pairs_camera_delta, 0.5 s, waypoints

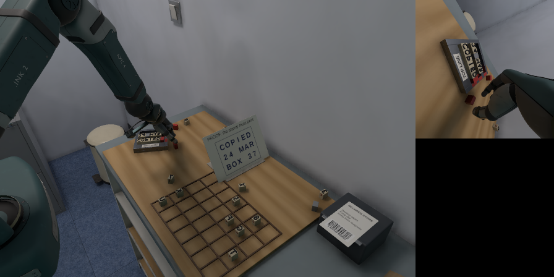R -120 -6 1045, 54 66 52, -22 -48 85, 17, tips 16 24 125, 15 69 126, 6 43 74. Base. Camera 655, -6 -81 -58

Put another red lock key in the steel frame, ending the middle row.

position x=+2 y=+18 z=+13 rotation rx=+0.2 ry=-0.2 rz=-1.9 grip=+1 thumb thumb_x=+0 thumb_y=+0 thumb_z=+0 index index_x=+0 index_y=+0 index_z=+0 middle middle_x=+0 middle_y=+0 middle_z=+0 | base forward=+0 left=+0 turn_left=+0.0
